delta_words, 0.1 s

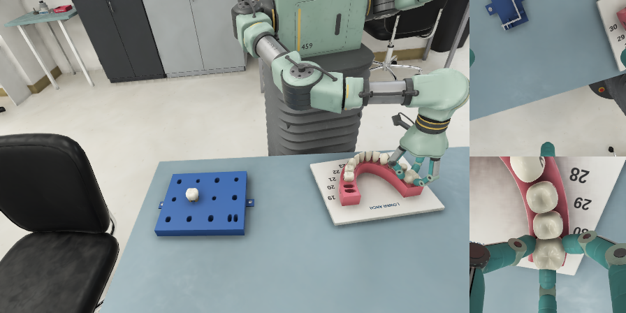R 379 559 504, 0 100 -1, 98 0 -22, 27, tips 0 -20 145, 20 12 145, -18 10 145. L 595 337 470, 0 100 0, -100 0 -9, 142, tips 0 82 147, 71 -41 147, -71 -41 147. Base. Camera 628, -9 65 75, 99 13 0

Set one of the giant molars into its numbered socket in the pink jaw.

R left 1 down 10 away 1 tipaway 0 close 15t500523488i472483483m527484482 L right 1 down 1 near 2 tipaway 0 B500500500
